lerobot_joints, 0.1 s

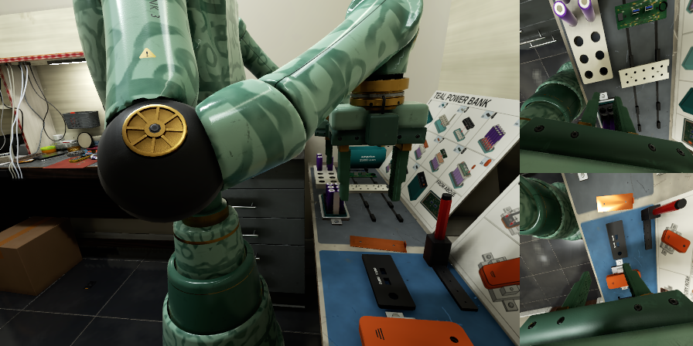R joints 10 43 -16 131 165 152 -106, 315 -289 175, 0 0 -100, 99 -13 0, 57. L joints 44 29 -68 106 87 -116 -18, 370 110 95, 0 0 -100, 84 -55 0, 25. Torso joints 430. Base. Camera 173 -648 338, -3 94 -33, 100 1 -6
{"right_j1.pos": 9.7, "right_j2.pos": 42.9, "right_j3.pos": -15.6, "right_j4.pos": 130.7, "right_j5.pos": 164.6, "right_j6.pos": 152.4, "right_j7.pos": -105.6, "right_grip.pos": 52, "left_j1.pos": 43.8, "left_j2.pos": 28.6, "left_j3.pos": -68.3, "left_j4.pos": 105.6, "left_j5.pos": 86.7, "left_j6.pos": -116.3, "left_j7.pos": -17.9, "left_grip.pos": 22, "t1.pos": 429.8, "forward.pos": 0.0, "left.pos": 0.0, "turn_left.pos": 0.0}

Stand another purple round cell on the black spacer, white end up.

{"right_j1.pos": 9.7, "right_j2.pos": 42.9, "right_j3.pos": -15.6, "right_j4.pos": 130.6, "right_j5.pos": 164.5, "right_j6.pos": 152.3, "right_j7.pos": -105.5, "right_grip.pos": 52, "left_j1.pos": 42.2, "left_j2.pos": 35.9, "left_j3.pos": -65.2, "left_j4.pos": 107.4, "left_j5.pos": 87.0, "left_j6.pos": -113.3, "left_j7.pos": -15.5, "left_grip.pos": 22, "t1.pos": 430.2, "forward.pos": -0.1, "left.pos": 0.0, "turn_left.pos": 0.0}
